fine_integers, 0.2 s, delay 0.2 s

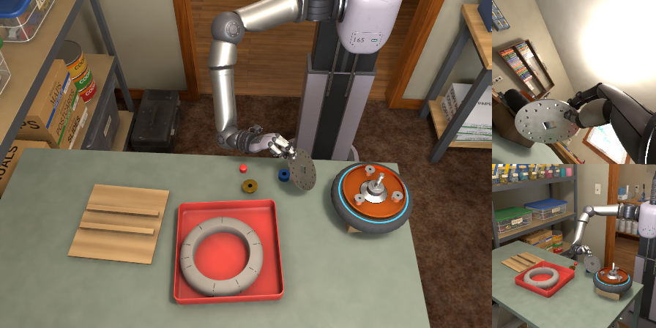R 479 -216 118, 45 83 -35, 17 30 94, 0, tips 12 36 104, 21 44 105, 7 47 106, -9 36 47. Base. Camera 1128 -301 984, -58 -3 -81, -5 100 0
47874,-21553,11762,5831,22975,16017,0,1168,3560,10356,2101,4406,10517,709,4697,10581,-850,3605,4667,0,0,0

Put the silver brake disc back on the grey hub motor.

47867,-21554,12165,5785,22910,16089,0,1537,5362,9554,1753,3373,10050,468,3515,9923,-848,3609,4659,6,-11,0
